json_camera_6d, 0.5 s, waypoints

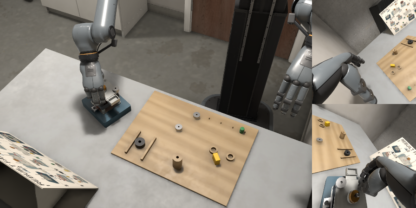R -193 -24 1224, 3 63 78, 12 77 -63, 15, tips 17 30 123, 25 62 124, 6 61 124, -13 41 59. L 357 -29 946, 3 64 77, 56 -65 52, 96, tips 17 13 122, 29 -106 123, 6 -107 125, -18 -107 121. Base. Camera 1038, -3 -64 -77
{"right": {"position": [-0.193, -0.024, 1.224], "rotation": [0.992, -0.111, 0.056, 0.121, 0.771, -0.625], "gripper": 0.015, "thumb": [0.017, 0.030, 0.123], "index": [0.025, 0.062, 0.124], "middle": [0.006, 0.061, 0.124], "ring": [-0.013, 0.041, 0.059]}, "left": {"position": [0.357, -0.029, 0.946], "rotation": [-0.830, -0.411, 0.376, 0.556, -0.651, 0.517], "gripper": 0.096, "thumb": [0.017, 0.013, 0.122], "index": [0.029, -0.106, 0.123], "middle": [0.006, -0.107, 0.125], "ring": [-0.018, -0.107, 0.121]}, "base": [0.000, 0.000, 0.000]}

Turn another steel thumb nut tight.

{"right": {"position": [-0.192, -0.023, 1.225], "rotation": [0.862, 0.373, -0.343, -0.506, 0.679, -0.532], "gripper": 0.001, "thumb": [0.018, 0.048, 0.117], "index": [0.024, 0.053, 0.121], "middle": [0.006, 0.052, 0.120], "ring": [-0.013, 0.042, 0.057]}, "left": {"position": [0.356, -0.029, 0.946], "rotation": [-0.831, -0.411, 0.375, 0.555, -0.651, 0.518], "gripper": 0.096, "thumb": [0.017, 0.013, 0.122], "index": [0.029, -0.106, 0.123], "middle": [0.006, -0.107, 0.125], "ring": [-0.018, -0.107, 0.121]}, "base": [0.000, 0.000, 0.000]}
